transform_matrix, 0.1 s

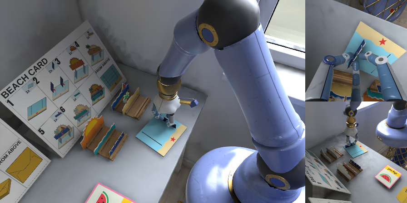R 431 -40 40, 3 -3 -100, -10 99 -3, 16, tips 0 -16 146, 14 8 146, -13 8 146. Camera 112 352 796, 43 -43 -79, -71 -70 0
matrix: -0.995 -0.100 0.025 0.431 -0.101 0.995 -0.028 -0.040 -0.022 -0.030 -0.999 0.040; gripper: 0.016; thumb: 0.000 -0.016 0.146; index: 0.014 0.008 0.146; middle: -0.013 0.008 0.146

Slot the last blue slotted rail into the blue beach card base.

matrix: -0.997 -0.070 0.025 0.434 -0.070 0.997 -0.028 -0.031 -0.023 -0.030 -0.999 0.063; thumb: 0.000 -0.017 0.147; index: 0.013 0.008 0.146
